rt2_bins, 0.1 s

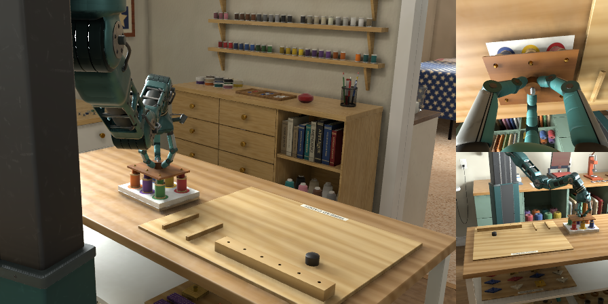R 631 211 948, -1 -1 -100, -82 -57 1, 21, tips 0 -18 151, 16 9 152, -17 10 151. Base. Camera -633 -582 1404, 88 39 -27, 42 -91 2

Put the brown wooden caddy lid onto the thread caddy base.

0 128 128 128 128 128 128 219 128 114 134 147 139 140 110 135 138 128 128 128
